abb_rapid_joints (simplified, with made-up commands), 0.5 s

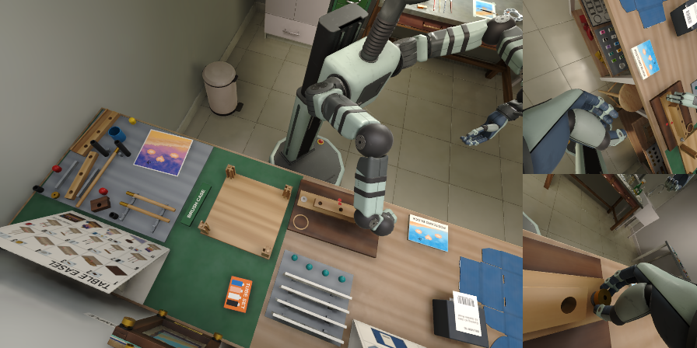R joints 123 13 -19 83 -58 -35 -69, 512 -234 47, 0 -1 -100, 10 99 -1, 19, tips 11 23 104, 20 54 106, 6 54 104, -8 34 51. L joints 130 50 64 95 55 -52 33, 474 140 244, -32 -91 -27, -39 -14 91, 20, tips 12 -23 105, 18 -55 105, 4 -55 105, -10 -56 102. Torso joints 647. Base. Camera 439 -750 962, -33 26 -91, 57 82 3
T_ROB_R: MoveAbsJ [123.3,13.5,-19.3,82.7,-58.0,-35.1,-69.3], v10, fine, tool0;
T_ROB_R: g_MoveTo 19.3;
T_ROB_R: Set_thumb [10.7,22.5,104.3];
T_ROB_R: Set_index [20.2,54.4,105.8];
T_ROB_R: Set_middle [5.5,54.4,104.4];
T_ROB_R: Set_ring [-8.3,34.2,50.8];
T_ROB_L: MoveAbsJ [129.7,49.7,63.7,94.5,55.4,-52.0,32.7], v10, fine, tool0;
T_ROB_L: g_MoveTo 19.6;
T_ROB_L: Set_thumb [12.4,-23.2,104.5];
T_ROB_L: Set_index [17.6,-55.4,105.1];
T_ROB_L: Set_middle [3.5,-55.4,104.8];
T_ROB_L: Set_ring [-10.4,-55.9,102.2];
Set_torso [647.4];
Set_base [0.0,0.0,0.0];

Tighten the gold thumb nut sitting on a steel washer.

T_ROB_R: MoveAbsJ [129.8,12.3,-19.8,96.0,-47.9,-20.1,-62.2], v150, fine, tool0;
T_ROB_R: g_MoveTo 22.7;
T_ROB_R: Set_thumb [9.9,20.2,104.6];
T_ROB_R: Set_index [20.9,56.0,106.1];
T_ROB_R: Set_middle [5.6,56.5,104.9];
T_ROB_R: Set_ring [-8.3,34.2,52.0];
T_ROB_L: MoveAbsJ [129.7,49.6,63.7,94.4,55.4,-52.0,32.7], v10, fine, tool0;
T_ROB_L: g_MoveTo 19.1;
T_ROB_L: Set_thumb [12.3,-23.2,104.5];
T_ROB_L: Set_index [17.6,-55.6,105.1];
T_ROB_L: Set_middle [3.5,-54.7,104.9];
T_ROB_L: Set_ring [-10.5,-55.7,102.2];
Set_base [-0.1,-0.1,0.0];
